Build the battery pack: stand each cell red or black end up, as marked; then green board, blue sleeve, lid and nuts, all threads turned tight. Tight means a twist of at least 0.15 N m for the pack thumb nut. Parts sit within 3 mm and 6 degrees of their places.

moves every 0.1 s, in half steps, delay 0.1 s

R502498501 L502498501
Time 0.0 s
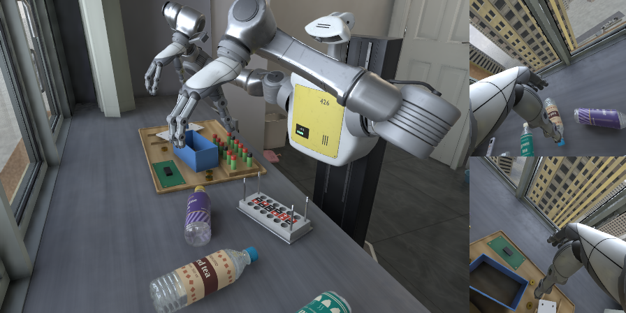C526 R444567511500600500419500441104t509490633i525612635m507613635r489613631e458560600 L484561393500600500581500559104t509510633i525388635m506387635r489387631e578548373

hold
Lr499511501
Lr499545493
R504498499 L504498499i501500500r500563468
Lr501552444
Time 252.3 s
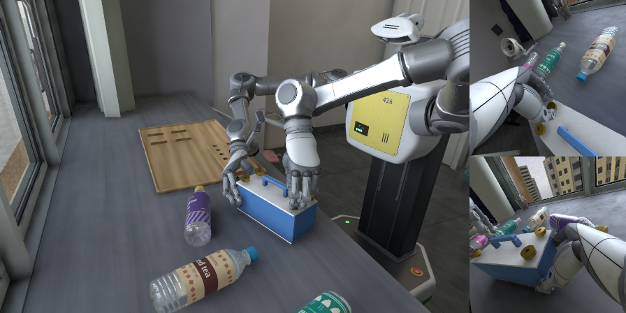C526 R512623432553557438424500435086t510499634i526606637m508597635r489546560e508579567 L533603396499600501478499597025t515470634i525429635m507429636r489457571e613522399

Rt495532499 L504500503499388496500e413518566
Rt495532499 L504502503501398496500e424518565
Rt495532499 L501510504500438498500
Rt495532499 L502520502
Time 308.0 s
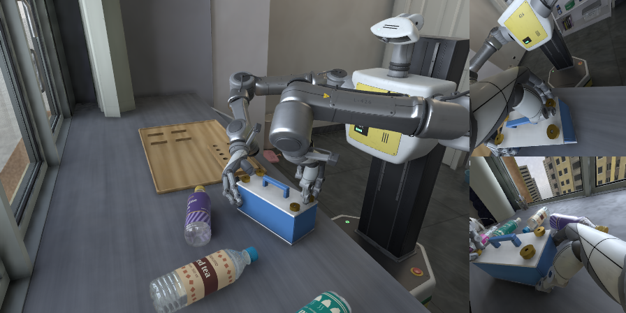C526 R512623432553558438424500435085t510500634i526605637m508598636r489546560e508578567 L544606405500600501445501416015t516465634i526433636m507434635r488453560e613553384

Rt493532498 Lt499489497
Rt493532498 Lt499489497
Rt493532499 Lt499489497i499508498
Rt493532499 L502496500t499489497
Rt493532499 Lt499489497m500503499
Rt493532498 Lt499489497
Rt493532498 Lt499489497
Rt493532498 Lt499489497
Rt493532499 Lt499493498i499505498m500503499
Rt493532499 Lt500498500i500501500m500501500
Rt493532499 L502490500t500501500i500499500m500499500
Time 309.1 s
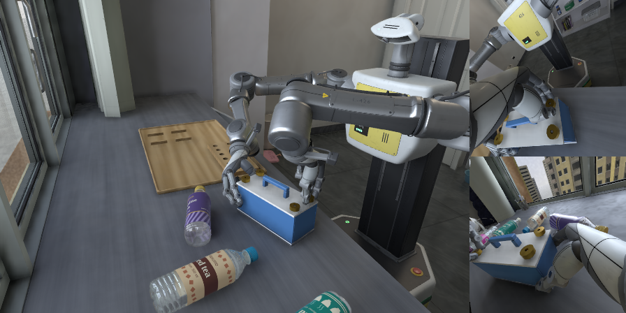C526 R512623432553558438424500435085t510500634i526605637m508598636r489546560e508579567 L544606405501600500446501416016t516466634i526433636m507433635r488453560e613553384

Rt493532499 L502480500
Rt493532498 L502476502500488502500t500501500i500499500m500499500
Rt493532498 L504486503498450502500m500499500e531484486
Rt493532498 L504494501498414500500t499503500i500496500m500496500r500502505e565484472
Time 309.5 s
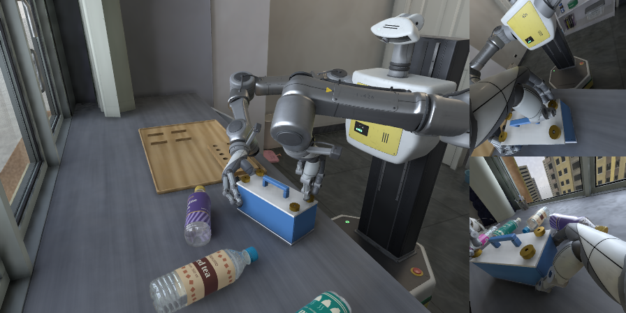C526 R512623432553557438424500435085t510500634i526605637m508598636r489546560e508579567 L544603405500600500452500412019t516467634i526431636m507432635r488453560e614551384

Rt493532499 L504496499500398500500r501503507
Rt493532499 L504498501502394502500r501503507e591476471
Rt493532499 L504498503502394502500i500500499r500501506
Rt493532499 L504498503502394502500
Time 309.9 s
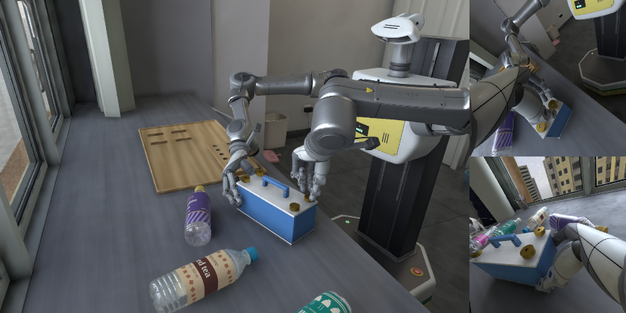C526 R512623432553558438424500435085t510500634i526605637m508598636r489546560e508579567 L545603404501600499524499403025t515470634i526428636m507428635r489456567e630546378

Rt493532498 L504498501500394502500r500500503e582460498
Rt493532498 L504498503500398502500
Rt493532498 L503496505499408504500e548448516
Rt493532499 L501498504499416504500
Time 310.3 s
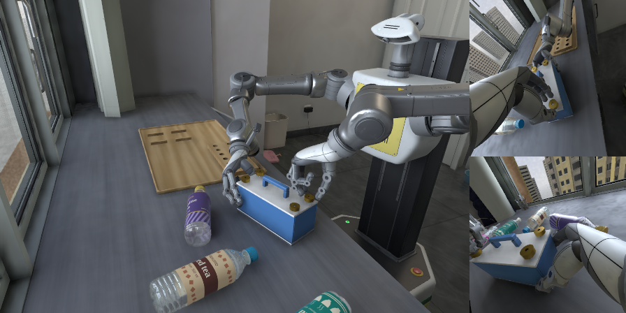C526 R512623432553558438424500435085t510501634i526605637m508598636r489546560e508579567 L545603404502600499584498446025t515470634i526429635m507428635r489456571e648538377

Rt493532499 L503498507500420502500e515460517
Rt493532499 L503498507500420502500e501470515
Rt493532498 L501498506500418502500
Rt493532498 L501500506500410502500e467486512
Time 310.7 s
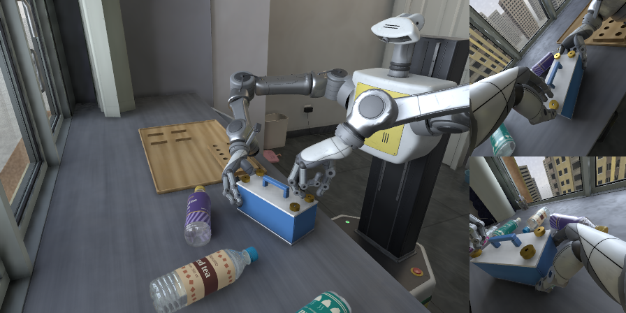C526 R512623432553558438424500435085t510500634i526605637m508598636r489546560e508579567 L545603405501600500600499503025t515470634i526429635m507428635r489456571e653529381

Rt493532498 L501500504498400502500
Rt493532499 L499496504498396502500
Rt492532499 L499498504498396500500e408466541
Rt492532499 L499498504498396500500
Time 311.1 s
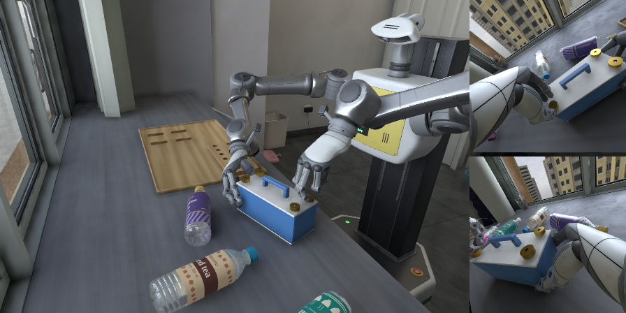C526 R512623432553558438424500435085t510500634i526605637m508598636r489546560e508579567 L545603405500600501573499569025t515470634i526429635m507428635r489456571e644525384

Rt493532498 L501498504496396497500e394464563
Rt493532498 L501498504496396497500
Rt493532498 L499498504496396497500
Rt492532499 L500498502498394498500e408494563
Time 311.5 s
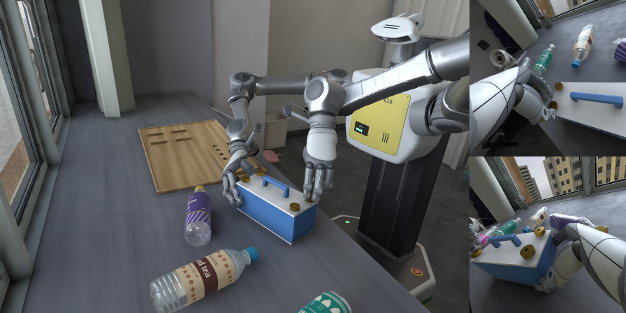C526 R512623432553558438424500435085t510501634i526605637m508598636r489546560e508579567 L545603405499600501504500600025t515470634i526429635m507428635r489456571e625518395

Rt492532499 L502500502500402498500
Rt492532499 L503510505498438498500
Rt492532498 L503520505
Rt492532498 L502516500500496498500
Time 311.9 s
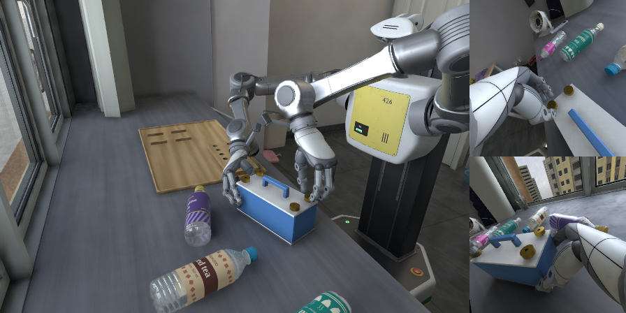C526 R512623432553557438424500435085t510500634i526605637m508598636r489546560e508578567 L545605405500600500450500587025t515470634i526429635m507428635r489456571e611518405

Rt492532498
Rt492532498
Rt492532498
Rt492532499 Lt500498500m500502500
Rt492532499 Lt501495500i500504500m500505500
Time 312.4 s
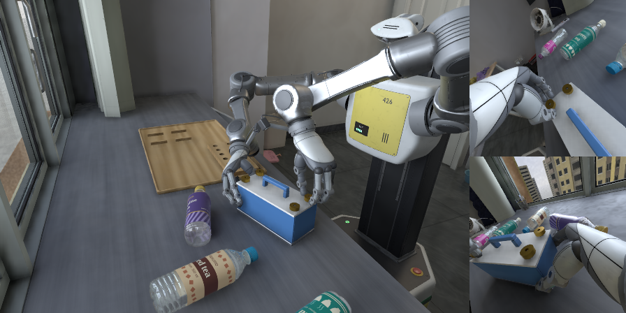C526 R512623433553558438424500435085t510501634i526605637m508598636r489546560e508579567 L545606405500600500450500587025t515470634i526429635m507428635r489456571e609519405

Rt492532498 Lm500505500
Rt492532498 Lt500499500m500505500
Rt492532498 Lt500501500i500504501m500501500
Rt492532498 Lm500500499
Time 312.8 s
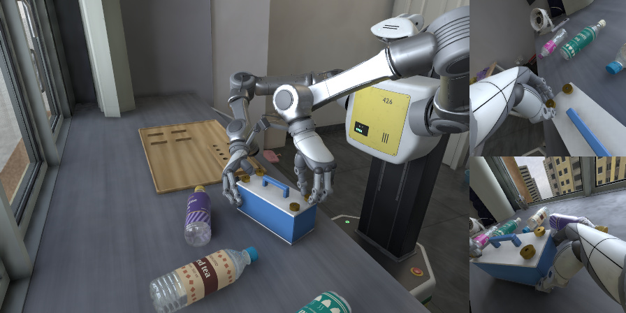C526 R512623433553558438424500435085t510500634i526605637m508598636r489546560e508579567 L545606405500600500450500587019t515468635i526433635m507432636r489456571e609519405

Rt492532498 Li499505500
Rt492532499 Lt500498499i499503499m500501499
Rt492532499 Lt501492498i499504498m500504499r500500499
Rt492532498i501494501 Lt501486496i499506498m499507498r500500497
Rt492532498 L504498503500508500500t501483495i499508497m499508497
Rt492532498 L504498503500544500500t501487497i499507498m500506498r500500497
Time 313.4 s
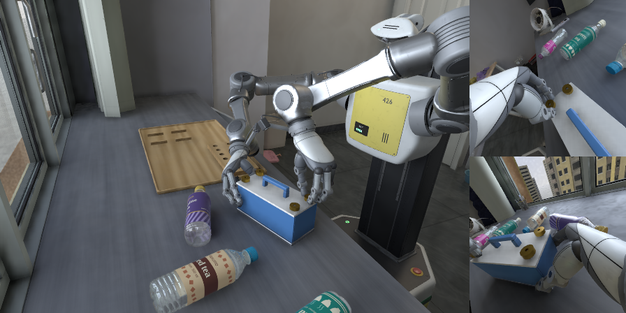C526 R512623433553558438424500435085t510500634i526605637m508598636r489546560e508578567 L545606405500600500450500587016t516467634i526436635m507433635r489456570e609519405

Rt492532498i500496501 L504498501500582500500t501488497r500500497e548498465
Rt492532498 L504498501500600500500t501487497i498507498m500507498r500500497
Rt492532498 L504498501500604500500t501484495i498508497m499507497r500500497
Rt492532499 L504498499502604502500t501483495i498509497m499508497r500499497e590522438
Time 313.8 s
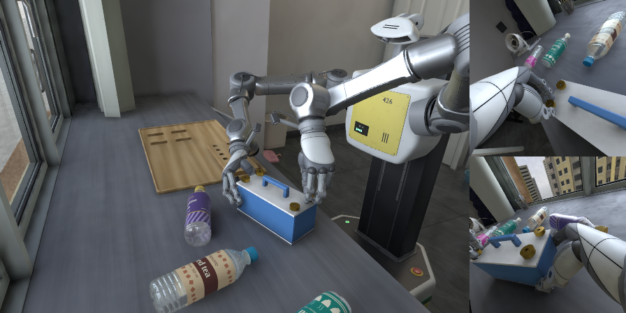C526 R512623433553558438424500435085t510501634i527605637m508598636r489546560e508578567 L545606405501600500497500600016t516466634i526436636m507433635r489456566e618518399

Rt493532499 L506500499502604502500t501483495r500499497
Rt493532499 L506498499502606500500t501483495r500499497
Rt493532498 L504498499502606500500t501483495r500499498e591538451
Rt493532498 L504500499502606502500t501483495
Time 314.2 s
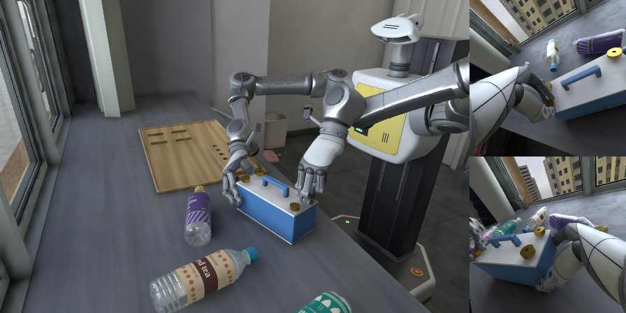C526 R512623433553557438424500435085t510501634i527605637m508598636r489546560e508578567 L545606406501600500567499574015t516466634i526436636m506434635r489455562e638524386

Rt493532498 L505500497502604502500t500483495m500508496r500498499e563522478
Rt493532499 L505498497502594502500t500484495
Rt493532499 L503498496502580500500t500484495
Rt493532499 L503500494500576500500t500484495
